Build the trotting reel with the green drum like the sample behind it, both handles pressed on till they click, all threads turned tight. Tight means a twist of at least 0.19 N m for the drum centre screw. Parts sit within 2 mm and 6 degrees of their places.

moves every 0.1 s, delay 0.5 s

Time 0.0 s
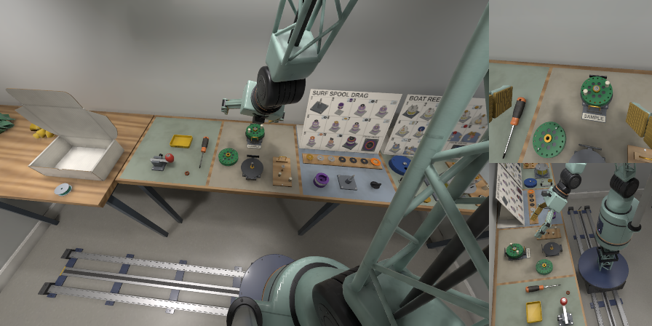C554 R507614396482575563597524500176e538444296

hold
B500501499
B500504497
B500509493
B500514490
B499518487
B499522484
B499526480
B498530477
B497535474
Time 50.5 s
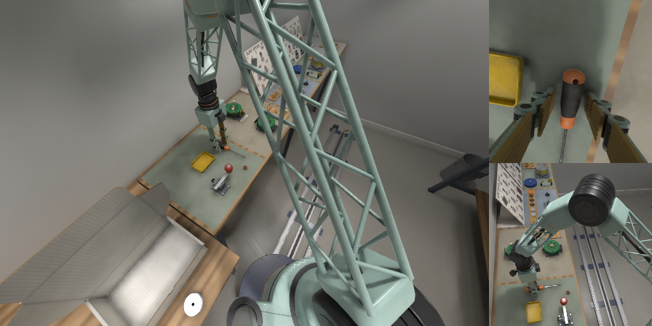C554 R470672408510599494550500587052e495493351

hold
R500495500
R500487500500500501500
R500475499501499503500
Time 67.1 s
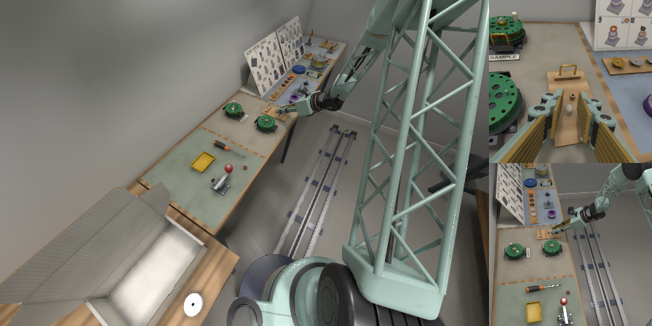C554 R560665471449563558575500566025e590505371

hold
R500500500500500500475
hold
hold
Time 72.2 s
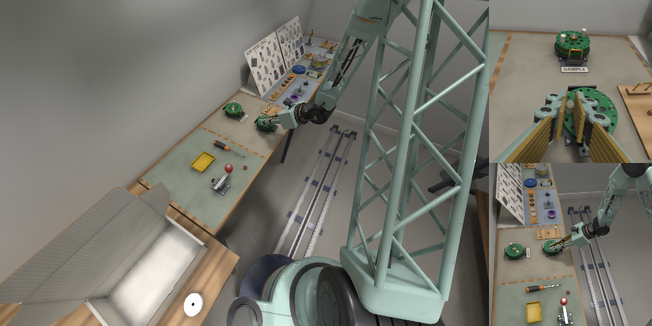C554 R531658438443563554569500572013e574491364

R500506500
R500508500
R500510500
R500511500
R500511500
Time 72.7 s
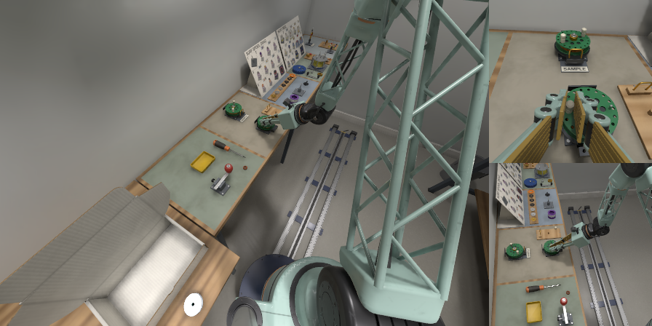C554 R531658438443562554569500572013e574491364

hold
hold
R500505500
R500499500
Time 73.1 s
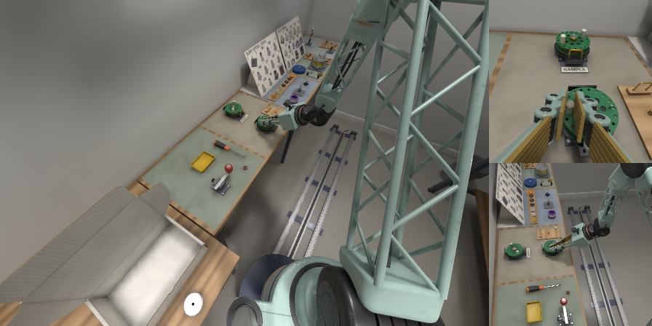C554 R531659439443561555569500572013e575493365

R500498500
hold
R501500500
R501501500
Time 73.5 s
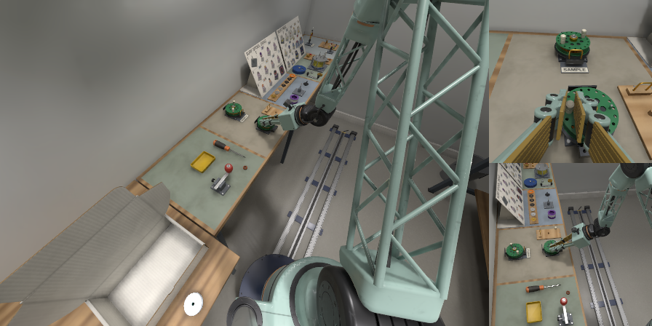C554 R531659439443561555569500572013e575493365

hold
hold
R500500500499500500500
hold
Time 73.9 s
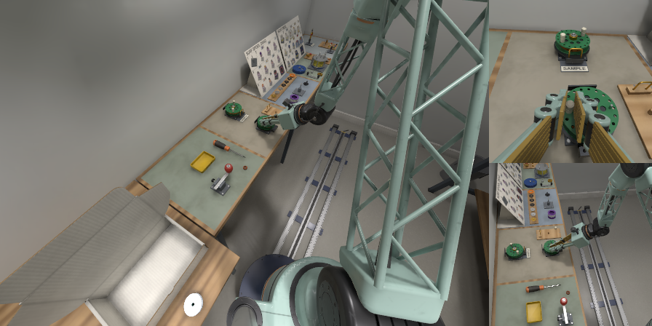C554 R531659438444562554569500572013e574491364

hold
R500500500501501500500
R500500500499499500500
hold
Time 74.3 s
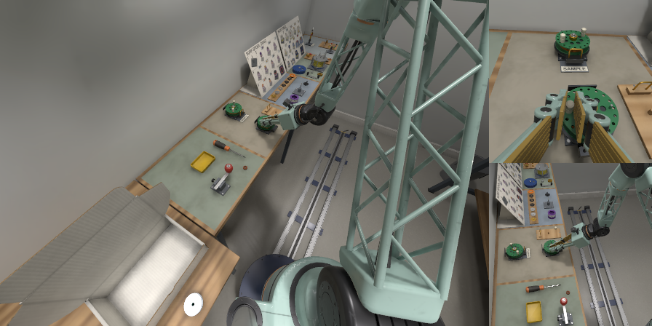C554 R531659438443562554569500572013e574492364

R500500500
hold
hold
R500500500
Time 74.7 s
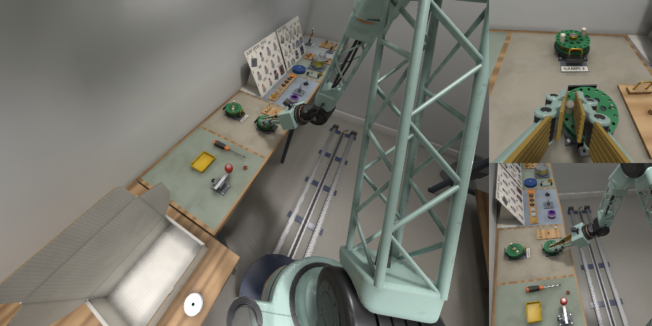C554 R531659438443563553569501573013e574492364

hold
hold
R500500500499499500510
R500500500500500500509
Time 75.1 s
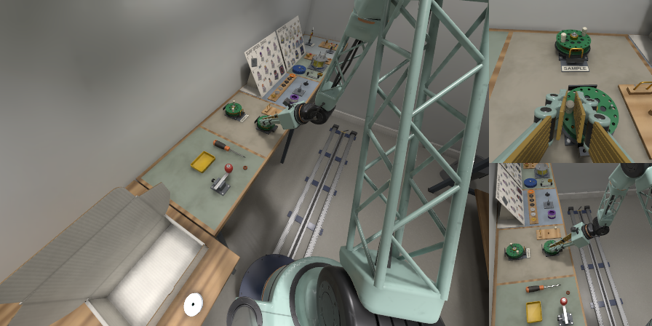C554 R531659438443563552568501573013e574491364

hold
hold
hold
hold
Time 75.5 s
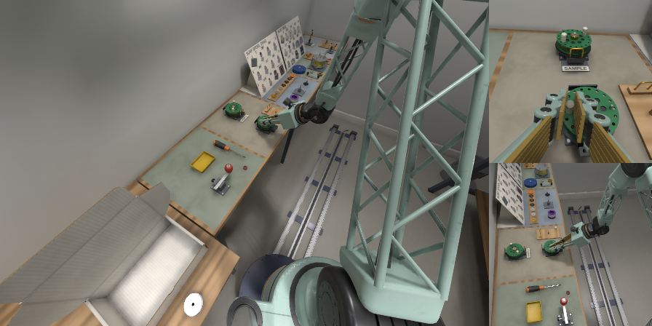C554 R531659438443563552568501573013e574491364

R501496499
R502489499501501500500
R506482501501501500503
R513476507
R523479517500501500500
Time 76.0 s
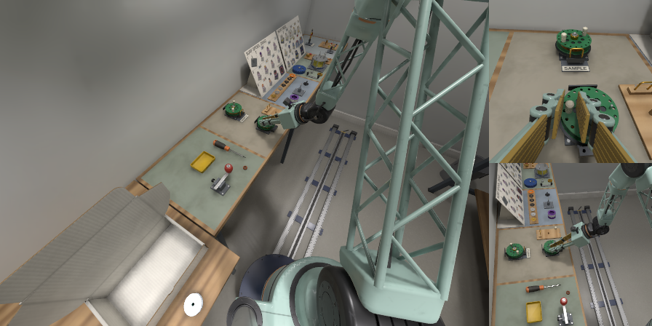C554 R531659438443563553568501573022e575491364

R532490526
R537499534501502501500
R540503535
R540504535501503500500
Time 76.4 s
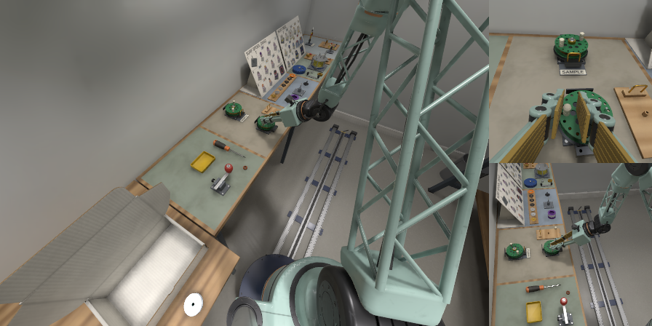C554 R533653439444563554569500572025e575488361

R540505536501504500500
R538507535
R537510534502504500500
R530515531
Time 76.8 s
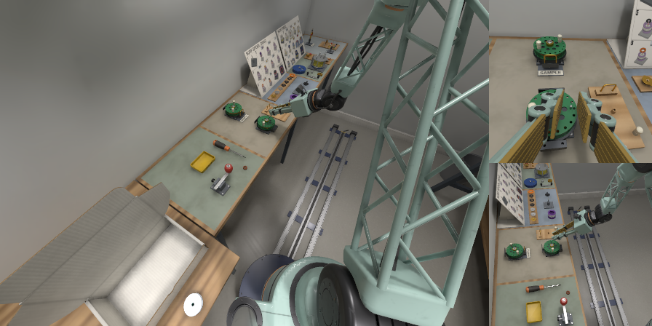C554 R547649451444562555570501571025e582487359

R521520526502504499500
R512522519
R504518511
R501512505
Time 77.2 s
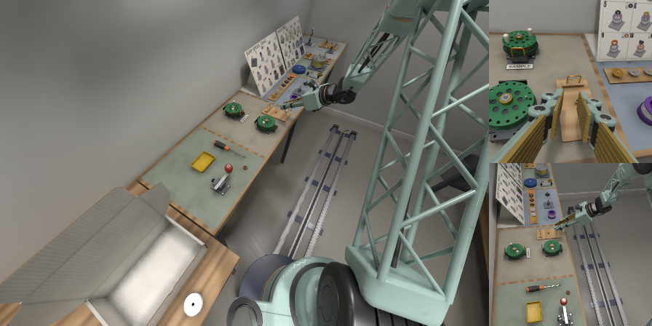C554 R564652466445562556572502569025e593495363

hold
hold
hold
R499500501500501500500
